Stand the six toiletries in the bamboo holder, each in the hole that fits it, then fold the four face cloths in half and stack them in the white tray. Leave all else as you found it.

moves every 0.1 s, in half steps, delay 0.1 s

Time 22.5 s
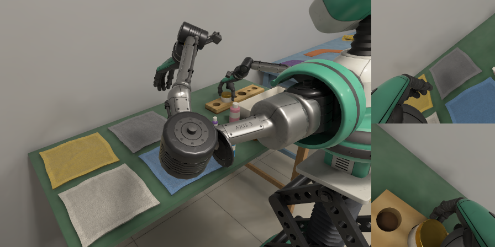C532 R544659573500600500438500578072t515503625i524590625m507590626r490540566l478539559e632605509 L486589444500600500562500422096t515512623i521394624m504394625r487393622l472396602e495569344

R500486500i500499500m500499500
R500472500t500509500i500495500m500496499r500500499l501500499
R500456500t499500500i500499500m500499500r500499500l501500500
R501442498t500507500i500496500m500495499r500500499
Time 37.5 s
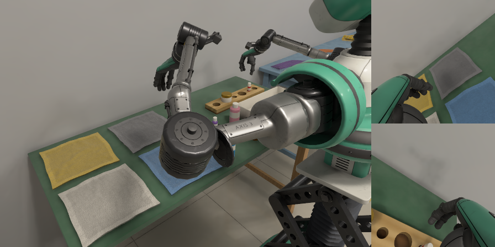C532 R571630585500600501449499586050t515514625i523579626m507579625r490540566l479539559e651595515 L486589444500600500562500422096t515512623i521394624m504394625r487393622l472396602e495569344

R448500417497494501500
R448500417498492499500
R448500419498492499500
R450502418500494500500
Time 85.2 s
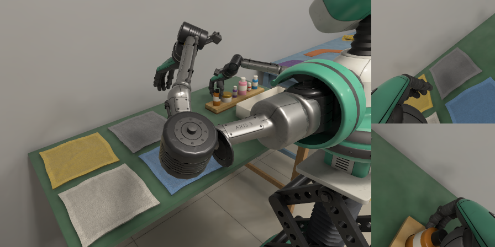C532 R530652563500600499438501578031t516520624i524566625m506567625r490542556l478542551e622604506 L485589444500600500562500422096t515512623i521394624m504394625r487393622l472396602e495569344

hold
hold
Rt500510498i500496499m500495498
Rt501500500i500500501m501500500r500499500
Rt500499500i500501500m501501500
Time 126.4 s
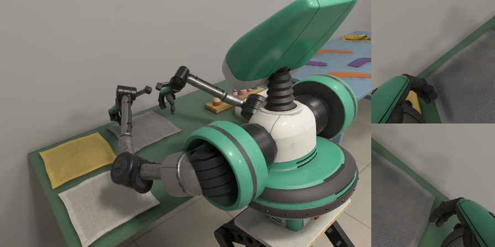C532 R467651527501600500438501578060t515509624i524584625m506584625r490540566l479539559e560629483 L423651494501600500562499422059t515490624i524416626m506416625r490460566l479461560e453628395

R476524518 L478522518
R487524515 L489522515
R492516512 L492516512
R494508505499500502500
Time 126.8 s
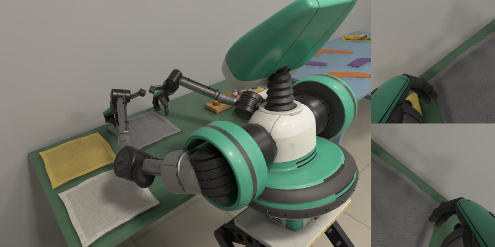C532 R461656530501600500437501578060t515509624i524584625m506584625r490540566l479539559e554625481 L417656498500600500563500422059t515490624i524416626m506416625r490460566l479461560e455626399

hold
hold
R502500501
L500500500
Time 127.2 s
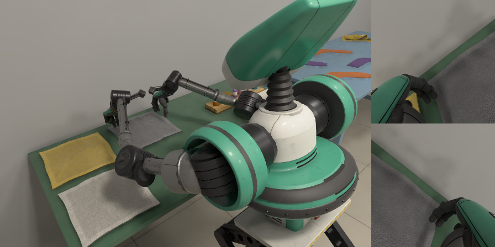C532 R460657531500600500437500578060t515509624i524584625m506584625r490540566l479539559e553624481 L417656499500600500563500422059t515490624i524416626m506416625r490460566l479461560e455626399

hold
R502502501 L502502501
R502506501 L502506501
R502510501 L504512499
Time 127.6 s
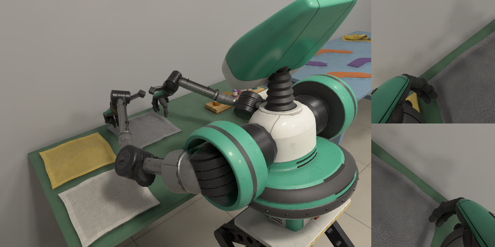C532 R460657531500600500437500578060t515509624i524584625m506584626r490540566l479539559e553624481 L417657499500600500563500422059t515490624i524416626m506416625r490460566l479461560e455626399

R502516501 L504518499
R504520501 L506520500
R504522501 L506522502
R504520501 L506522502
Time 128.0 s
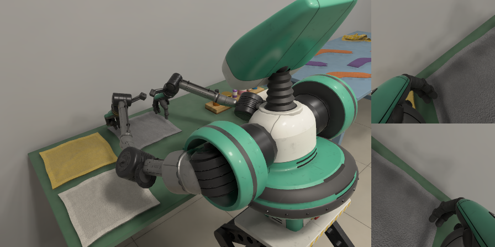C532 R460660531500600500437500578060t515509624i524584625m506584626r490540566l479539559e554626481 L417660499500600500563500422059t515490624i524416626m506416625r490460566l479461560e456627399

R504520501 L504522499
R502520501 L504520499
R500518500 L503518499
R500514500 L502516501
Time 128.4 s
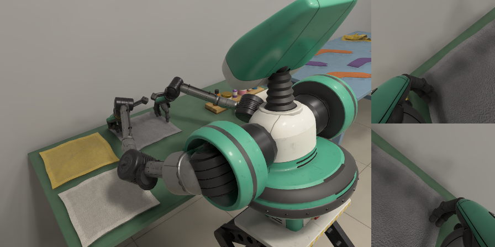C532 R461664532500600500437500578060t515509624i524584625m506584625r490540566l479539559e554628480 L419664499500600500563500422059t515490624i524416626m506416625r490460566l479461560e457629399

R500512500 L500512500
R500510500 L500508500
R500508500 L500506500
L500504500
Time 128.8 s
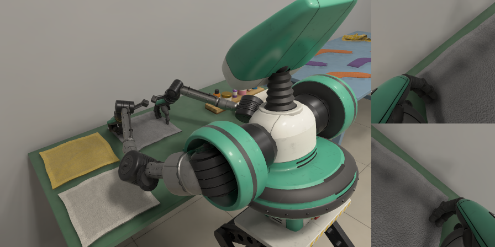C532 R461667532500600500437500578060t515509624i524584625m506584625r490540566l479539559e554628480 L419668499500600500563500422059t515490624i524416626m506416625r490460566l479461560e457630399

hold
hold
R500504500t500506500i500495500m500495500 L500504500t500494500i500505500m500505500
Le494496498
Ri500495500
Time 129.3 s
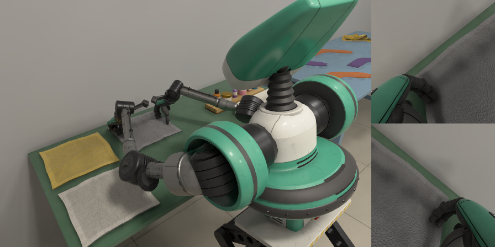C532 R461668532500600500437500578057t515511624i524582625m506583625r490540566l479539559e554629479 L419668499500600500563500422057t515490624i524418626m506417625r490460566l479461560e457630399

Rt500505500i500495500m500495500 Li500505500m500505500
R503504499i500495500m500495500 Li500505500m500505500
Rt500504500i500495500m500495500 Li500505500m500505500
Rt500504500i500495500m500495500 Lt500495500i500506500m500505500
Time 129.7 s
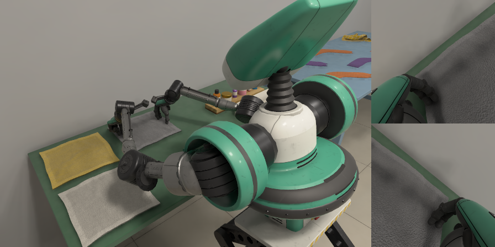C532 R461668532500600500437500578049t515515624i524577625m506582626r490540566l479539559e554629480 L419668499500600500563500422051t515488624i524422626m506421625r490460566l479461560e457630398

Rt500504500i500495500m500495500 Li500506500m500505500
Rt500504500i500495500m500494500 Li500506500m500505500
Rt500504500i500495500m500499500 Lt501495500i500507500m500506500
Rt500505500i500495500 Lt501495500i500507500m500506500
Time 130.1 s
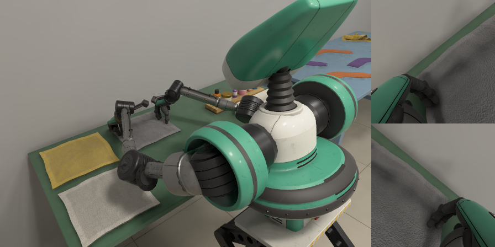C532 R461668532500600500437500578043t515517625i524572625m506580626r490540566l479539559e554629480 L419668499500600500563500422046t514487625i524427626m507425626r490460566l479461560e457630398

Rt500505500i500495500 Lt500494500i500508500m500506500
Rt500505500i500495500 Li500508499m500506499
Rt500505500i500494500 Lt500494499i500509499m500507499
Rt500506500i500494500 Lt500493499i500509499m500506499
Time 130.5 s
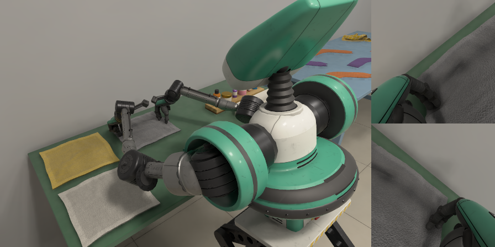C532 R461668532500600500437500578038t515521625i524567626m506581626r490540566l479539559e555629480 L419668499500600500563500422036t515484625i524434626m507431626r490460566l479461560e457630398

Rt500506500i500493500 Lm500505500
Rt500507499i500493499 Lt500494500i499507499m500505500
Rt500507499i500492499 Lt500495500i499507499m499505500
Rt500507499i499492499 Lt500494500i499507499m499505500
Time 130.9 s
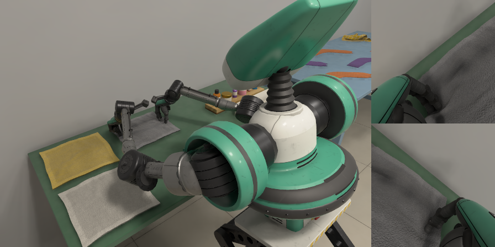C532 R461668532500600500437500578032t515524625i524562626m506581626r490540566l479539559e554629480 L419668499500600500563500422027t515480624i524440626m507436625r490460566l479461560e457630398

Ri499494500 Lt500493500i500506500m500505500
Rt500504500i499494500 Lt500492500i500507500m500505500
Rt500504500i500493499 Lt500492499i499507499m500506499
Rt500504500i500492499 Lt500497499i499509497m500506499
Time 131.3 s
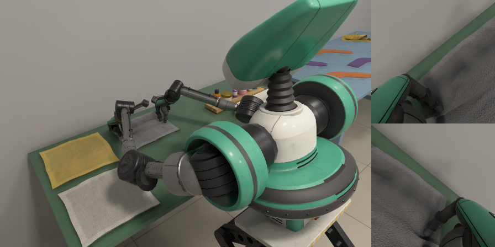C532 R461668532500600500437500578023t515530625i524555626m506581626r490540566l479539559e554629480 L419668499500600500563500422019t515477625i525445627m506441626r490460566l479461560e457630398

Rt500505500i500493499 Li499506498m500506499
Rt500506500 Li499503499m500506500
Rt500506499 L501506498m500506500
Rt500504499 Lm500507499
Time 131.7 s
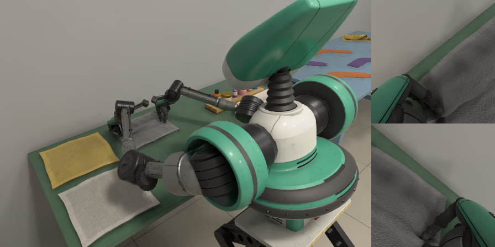C532 R461668532500600500437500578018t515531626i524548625m506581626r490540566l479539559e554629480 L419668499500600500563500422015t515477625i525448626m507446626r490460566l479461560e457630398

Rt501517494i497493497m500492498r500500498l500501499 Lt500496500m500503498
Rt502529488i495487494m500485496r500500497l501500497 Lt501483497i497509497m499509495r500500499l500500498
Rt504538482i493483492m500481495 Lt503470491i496515494m498514492r500500497
Rr500500497l501501497 Lt504461485i494520491m497519489l501500497
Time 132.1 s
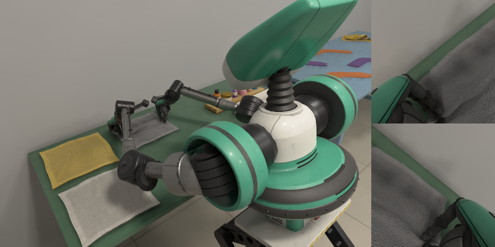C532 R461668532500600500437500578014t515532625i523547625m506575624r490540565l478539558e554629480 L419668499500600500563500422013t515476625i524448626m507447626r490460566l479461560e457630398

Rt504537482r500500497l501501497 Lr500500497
Rt505537483 Lt503468486i493517491m497516491r500500497l501499497
Rm500498500r500500497l500500498 Li493518491m497516491r500500497
Rt506533484l500500498 Lt503468486m497517491r500500497l500500498
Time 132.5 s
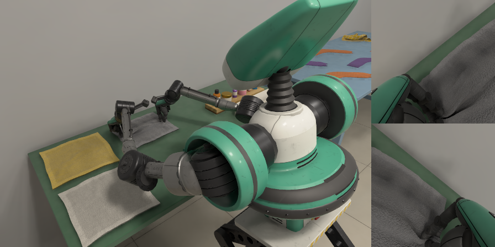C532 R461668532500600500437500578001t514539623i526549625m506563621r490540561l479540554e554629479 L419668499500600500563500422000t516467623i524451625m506452624r490460562l479460556e457630398

Rt506533483m500496499r500501497l500500498 Lr500500497l500500498
Rl500501498 Lt503467485m497517490l500500498
Rr500501498 Lt503466484r500499498l500500498
R501500504t506533483 L499504497l500499498
R501496504r499501499l500501499 L499500497r499499498
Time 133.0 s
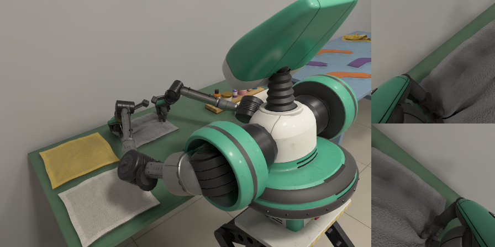C532 R461668532500600500437500578000t513541623i526549625m506562621r490541558l479541552e554629479 L419668499500600500563500422000t516467624i524452625m507453625r491460558l479460553e457630398

R501492503m499496499 L497496497r499499499
R501488503r500501499 L497492497l500499499
R503484503r500501499 L499486497r500498499
R503480503 L499482497
